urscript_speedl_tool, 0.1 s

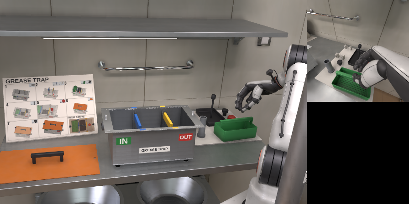R 470 602 1434, -48 86 -16, -32 0 95, 14, tips 23 51 174, 33 86 176, 8 87 176, -14 57 91, -30 56 82. Base. Camera 761, 2 38 92, 100 -5 0

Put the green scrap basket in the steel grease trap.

speedl(in_tool([-0.007, -0.003, 0.009, 0.00, 0.00, 0.00]), a=5)
rq_move(200)
set_thumb([0.000, 0.000, 0.000])
set_index([0.000, 0.000, 0.000])
set_middle([0.000, 0.000, 0.000])
set_ring([0.000, 0.000, 0.000])
set_little([0.000, 0.000, 0.000])
set_base([0.000, 0.000, 0.00])
